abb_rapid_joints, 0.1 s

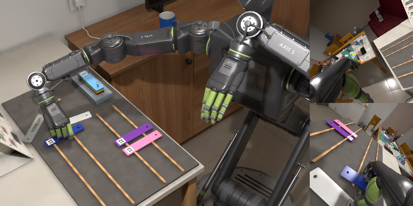R joints 83 50 -92 33 130 -89 -100, 530 -457 857, -2 -1 -100, 19 98 -1, 31, tips 15 15 107, 16 78 107, 6 44 74, -10 40 66, -21 39 59. L joints 131 35 -78 115 99 -101 80, 366 91 1190, 0 0 -100, -100 0 0, 96, tips 15 12 123, 21 -106 124, 4 -106 125, -13 -107 122, -28 -104 102. Torso joints 361. Base. Camera 1082 577 1945, -53 -54 -65, -67 74 -6
T_ROB_R: MoveAbsJ [83.4,50.5,-92.4,32.8,129.9,-88.6,-99.7], vmax, fine, tool0;
T_ROB_R: g_MoveTo 30.7;
T_ROB_R: Set_thumb [15.4,15.4,107.3];
T_ROB_R: Set_index [16.0,78.4,107.4];
T_ROB_R: Set_middle [6.2,43.8,74.0];
T_ROB_R: Set_ring [-9.7,39.9,65.7];
T_ROB_R: Set_little [-21.5,38.6,59.1];
T_ROB_L: MoveAbsJ [130.8,35.5,-78.4,114.8,98.7,-101.2,80.5], vmax, fine, tool0;
T_ROB_L: g_MoveTo 96.0;
T_ROB_L: Set_thumb [15.0,12.0,123.1];
T_ROB_L: Set_index [21.1,-105.7,124.2];
T_ROB_L: Set_middle [4.0,-106.2,125.3];
T_ROB_L: Set_ring [-12.5,-106.9,121.5];
T_ROB_L: Set_little [-28.1,-104.4,102.2];
Set_torso [360.7];
Set_base [0.0,0.0,0.0];

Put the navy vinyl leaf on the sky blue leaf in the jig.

T_ROB_R: MoveAbsJ [82.6,50.2,-92.1,32.4,129.8,-88.1,-100.2], vmax, fine, tool0;
T_ROB_R: Set_thumb [15.0,14.8,107.2];
T_ROB_R: Set_index [15.9,79.3,107.5];
T_ROB_R: Set_middle [6.2,43.8,74.1];
T_ROB_R: Set_ring [-9.8,39.9,65.8];
T_ROB_R: Set_little [-21.3,38.6,59.1];
Set_base [0.1,0.0,0.0];
